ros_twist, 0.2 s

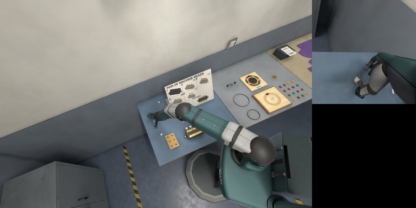R 662 -225 18, -2 -5 -100, 96 -29 -1, 22, tips 15 21 112, 16 72 111, 6 44 71. Base. Camera 337 203 1205, 25 -43 -87, -95 -29 -13

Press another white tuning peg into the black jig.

twist: {linear: {x: 0.000, y: 0.000, z: 0.000}, angular: {x: 0.00, y: 0.00, z: 0.00}}
gripper: {position: 0.029}
thumb: {thumb_x: -0.005, thumb_y: -0.032, thumb_z: -0.006}
index: {index_x: -0.003, index_y: 0.032, index_z: -0.005}
middle: {middle_x: 0.000, middle_y: 0.000, middle_z: 0.013}
cmd_vel: {linear: {x: 0.000, y: 0.000}, angular: {z: 0.00}}
